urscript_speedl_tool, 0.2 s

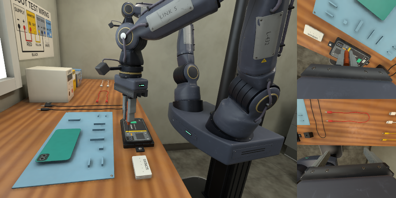R -123 15 942, 0 100 0, -32 0 95, 110. L -46 187 456, 0 100 0, -61 0 79, 14. Camera 1085, 2 27 96, 100 -7 0

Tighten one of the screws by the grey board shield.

speedl(in_tool([0.000, 0.000, 0.000, 0.00, 0.00, 0.00]), a=5) # right
rq_move(0) # right
speedl(in_tool([-0.001, 0.003, 0.000, 0.00, 0.01, 2.13]), a=5) # left
rq_move(254) # left
